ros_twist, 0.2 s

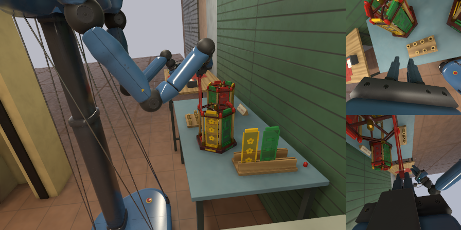R 488 101 1203, -1 75 -66, -100 -1 0, 9. L 423 426 1085, 45 27 -85, -42 -78 -47, 24. Base. Camera 313 -905 1447, 1 91 -42, 99 -6 -9

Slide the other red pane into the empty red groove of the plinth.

right_twist: {linear: {x: 0.008, y: 0.003, z: -0.102}, angular: {x: 0.00, y: 0.00, z: -0.04}}
right_gripper: {position: 0.006}
left_twist: {linear: {x: 0.000, y: 0.000, z: 0.000}, angular: {x: 0.00, y: 0.00, z: 0.00}}
left_gripper: {position: 0.024}
cmd_vel: {linear: {x: 0.000, y: 0.000}, angular: {z: 0.00}}
